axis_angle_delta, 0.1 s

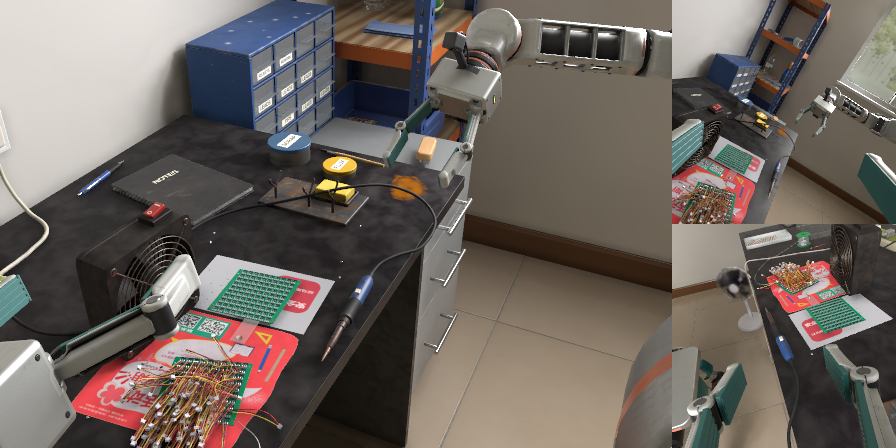R 507 -316 148, 15 86 -49, 99 -15 5, 80. L 565 255 306, 20 -98 -7, -94 -21 28, 144. Camera 220 562 629, 36 -76 -54, -90 -43 1

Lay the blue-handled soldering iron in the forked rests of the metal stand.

right position: 0.8 1.8 -0.9; rotation: -0.63 0.12 0.77 3.9; gripper: 6.8
left position: 0.0 0.0 0.0
